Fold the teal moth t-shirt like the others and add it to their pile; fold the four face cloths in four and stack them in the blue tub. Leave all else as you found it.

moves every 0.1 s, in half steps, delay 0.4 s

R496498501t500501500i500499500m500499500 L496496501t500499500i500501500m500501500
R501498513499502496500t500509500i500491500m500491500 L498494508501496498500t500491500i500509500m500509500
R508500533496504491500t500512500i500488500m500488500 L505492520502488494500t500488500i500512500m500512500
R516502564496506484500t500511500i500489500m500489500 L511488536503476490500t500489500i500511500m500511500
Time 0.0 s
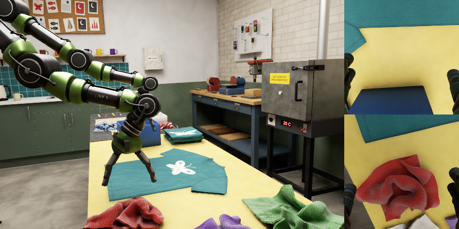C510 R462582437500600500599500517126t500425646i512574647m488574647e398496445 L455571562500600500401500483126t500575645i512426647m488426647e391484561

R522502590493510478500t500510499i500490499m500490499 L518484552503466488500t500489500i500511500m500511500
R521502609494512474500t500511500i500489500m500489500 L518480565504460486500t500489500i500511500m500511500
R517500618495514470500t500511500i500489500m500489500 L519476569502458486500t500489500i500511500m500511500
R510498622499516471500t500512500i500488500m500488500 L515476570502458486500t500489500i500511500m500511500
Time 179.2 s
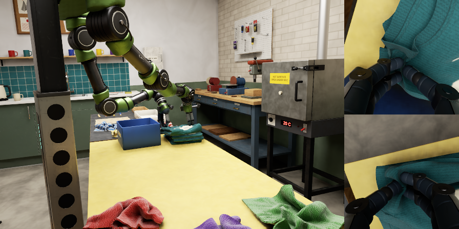C510 R525589657514599504516502401000t500493646i512506647m488507648e478511565 L483588646500600500563500423000t500510647i512494648m488495648e404547608

R500488493 L500488493
R501482488 L503482490501502498500
R502478487 L504476488501502496500
R502474487501500498500 L502474487
R500472486 L502474487501500496500
R500472486 L503474485
R502472484 L503474485502500497500
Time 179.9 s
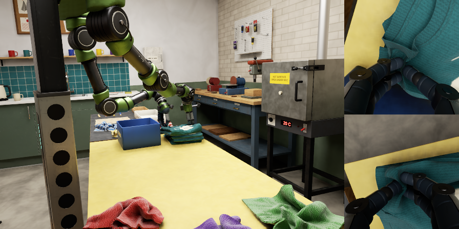C510 R525587656514599504516502401000t500493646i512506647m488507648e478513563 L484586645501600500563500422000t500510647i512494648m488495648e404547608

R502474487 L504476488
R503476490 L503478490502500497500
R500482490 L501482491
R500486493501500498500 L501486491
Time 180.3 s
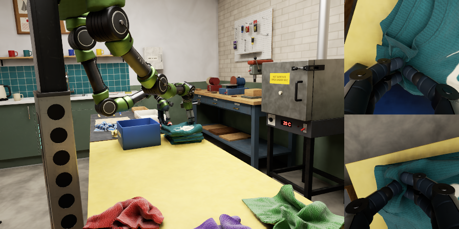C510 R526583655514599504516502401000t500493646i512506647m488507647e477516561 L484582644503600501563499422000t500510647i512494648m488495648e403547608

hold
hold
hold
hold
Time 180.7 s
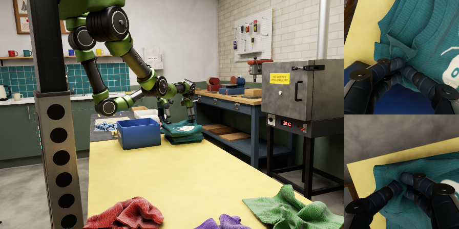C510 R526579653514599504516502401000t500493646i512506647m488507647e476519559 L485578642505600502563498422000t500510647i512494648m488495648e403547607

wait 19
R499496494 L500496497
R500490490 L501490491500500497500
R503482482 L502482484501502496500
R506470475501500498500 L504470473502504494500
R508462469501500496500 L506462467503504492500
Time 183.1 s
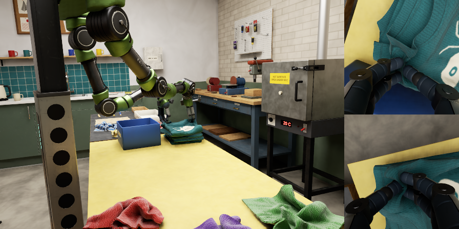C510 R526579653515599505516502401000t500493646i512506647m488507647e476519558 L485578642505600502563498422000t500510647i512494648m488495648e403547607

R510458465 L508456461503504492500
R509456463501500496500 L508456461503504492500
R509456463 L509456460503506492500
R509458460501498496500 L509456460503506492500
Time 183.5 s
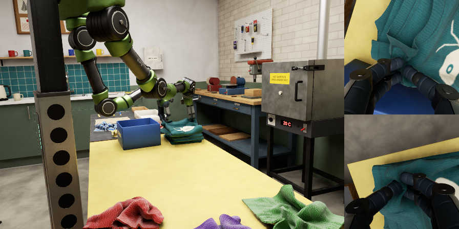C510 R527576650515599505516502401000t500493646i512506647m488507647e475522555 L486575639507600502562497421000t500510647i512494648m488495648e403547606

R509460460 L509458457503506492500
R511462457501500496500 L508460454503504492500
R511464454 L509464453503504492500
R512466452501500496500 L510466451503504492500
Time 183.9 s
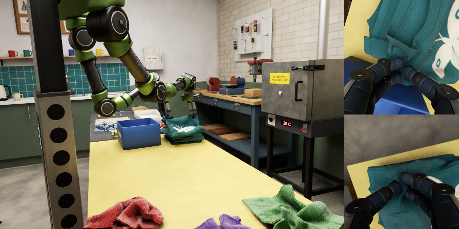C510 R528569645518598505516503401000t500493646i512506647m488507647e475525552 L487568634511599503560496420000t500510647i512494648m488495648e402548605

R510468451501498496500 L512468449503504492500
R512470449501498496500 L512470449502504494500
R513472448501498496500 L513472448502504494500
R513476448501500496500 L513474448502504494500
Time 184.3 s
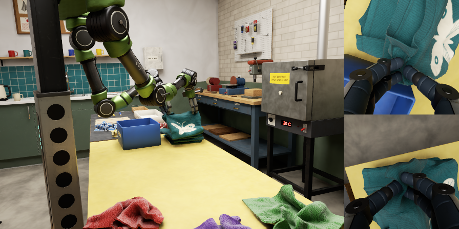C510 R531562637520598506516503401000t500493646i512506647m488507647e474529547 L489561626517598505557495418000t500510647i512494648m488495648e402548602

R512478445501500496500 L513476448503504492500
R512480445501500496500 L513480448502506494500
R512484445 L512484445502506494500
R513490443501498496500 L513488443503504495500
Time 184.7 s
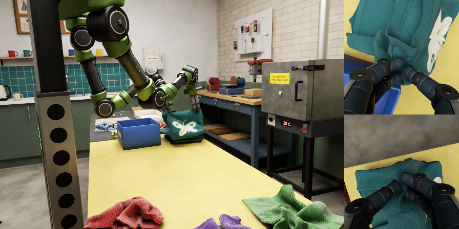C510 R533557629523597507517503402000t500493646i512506647m488507647e474532542 L492556617520598506555494417000t500510647i512494648m488495648e402548601

R513496443501498498500 L513494443
R512502442504498501500 L513500443506502499500
R513506443507498505500 L513508443506502502500
R513512443507498507500 L513514443507500505500
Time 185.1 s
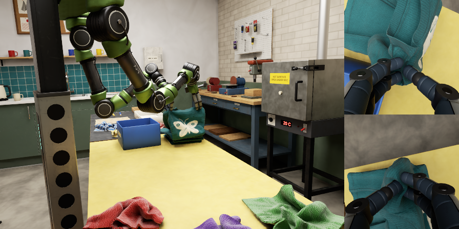C510 R535554621525597508517503402000t500493646i512506647m488507647e473535538 L494553610524597507552493415000t500510647i512494648m488495648e403548599

R514516446507498507500 L514518446505498506500
R513522448506498509500 L513522448504498508500
R513526448506498509500 L512524449504498508500
R512528449507498507500 L512528449504498508500
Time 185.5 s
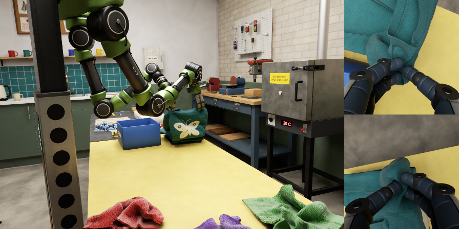C510 R538555611524597511518506402000t500493646i512506647m488507647e473538531 L497553599524597510551496414000t500510647i512494648m488495648e403548596

R510528451507498507500 L510530451505498506500
R511528454507498507500 L510532451505498506500
R511532454509498509500 L511532454505500506500
R511534457509498509500 L511534454504500508500
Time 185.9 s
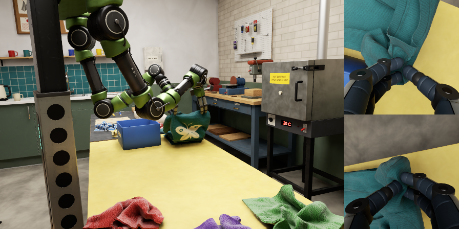C510 R540558603519597514519510402000t500493646i512506647m488507647e472540526 L499557592520597513552500415000t500510647i512494648m488495648e405548595

R511536457507498507500 L510536455504498508500
R510536458507498507500 L509538457505498506500
R509538460507498507500 L509538460505498506500
R508540461507498507500 L508540461505500506500
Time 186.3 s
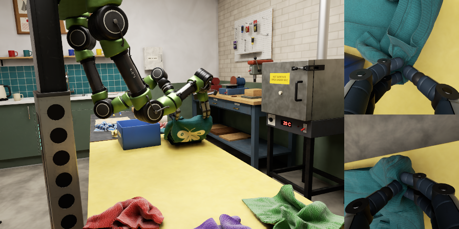C510 R542563595515597518520515403000t500493646i512506647m488506647e471542521 L501562583516597516553505415000t500510647i512494648m488495648e406547592

R507542463506498509500 L507542463504500508500
R507542463506500509500 L507544463504500508500
R507542466507500507500 L507544466505498506500
R506544467507500507500 L507546466507500507500
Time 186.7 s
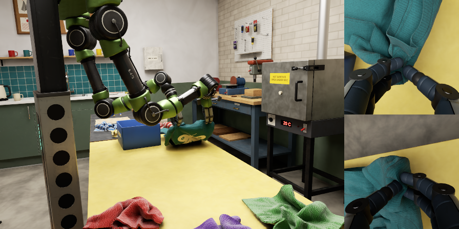C510 R544571587509597524520522404000t500493646i512506647m488506647e470544515 L503570575511597520553511416000t500510647i512494648m488495648e409547590

R506544467509498509500 L506546467507500507500
R506544467509498509500 L506546467506500509500
R506546467509498509500 L506546467504498508500
R506546467509500509500 L506546467506498509500
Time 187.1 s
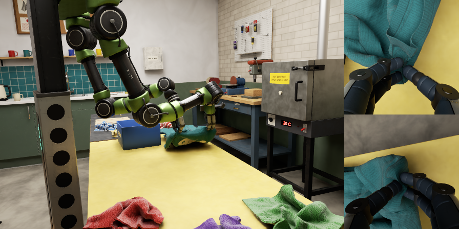C510 R546578581504596527519526405000t500493646i512506647m488506647e470544512 L505577569506597523553516417000t500510647i512494648m488495648e411546587

R506544467507500510500 L506546467504498508500
R506542467505500511500 L506544467504500508500
R505540472503500510500 L505542472503500510500
R505534476500500510500 L506536475503500510500
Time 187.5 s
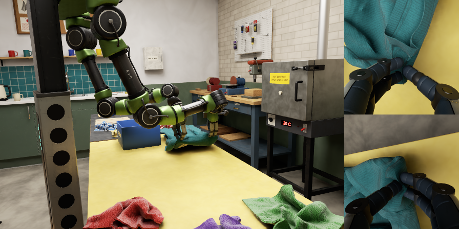C510 R547585576500595532519531407000t500493646i512506647m488506647e470544510 L506584564501597526552522418000t500510647i512494648m488495648e414545585

R504526481501498508500 L504530481501500508500
R503518485500498507500 L502522484500500507500
hold
R498504496500500503500
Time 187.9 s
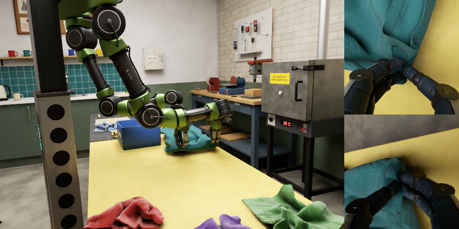C510 R548593571494593535517536408000t500493646i512506647m488506647e472544509 L507592559496596529552527419000t500510647i512494648m488495648e418543583

hold
R497498500
hold
hold
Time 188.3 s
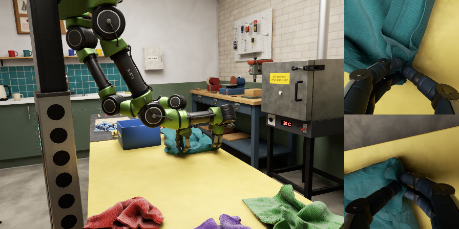C510 R549597568489593535516537408000t500493646i512506647m488506647e475543508 L508597556491595530550530419000t500510647i512494648m488495648e422541581

hold
hold
R497498505 L498500503
hold
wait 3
